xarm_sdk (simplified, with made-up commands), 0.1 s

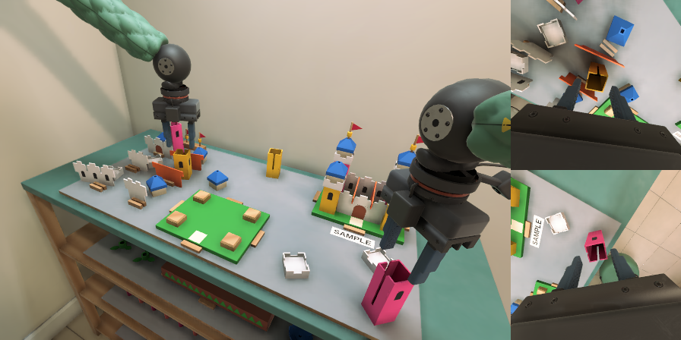R 601 -479 146, 0 0 -100, -76 -65 0, 53. L 771 86 123, 0 0 -100, 43 -90 0, 53. Base. Camera 258 -397 441, 78 37 -51, 46 -89 5
right.set_servo_cartesian([600.8, -478.8, 146.5, -179.9, 0.1, -49.6])
right.set_gripper_position(409)
left.set_servo_cartesian([770.7, 85.7, 123.5, 179.9, 0.1, 25.4])
left.set_gripper_position(409)
base.move(0.0, 0.0, 0.0)

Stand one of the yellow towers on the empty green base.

right.set_servo_cartesian([600.7, -478.9, 144.2, -179.9, 0.1, -49.6])
left.set_servo_cartesian([770.6, 85.7, 120.9, 179.9, 0.1, 25.4])
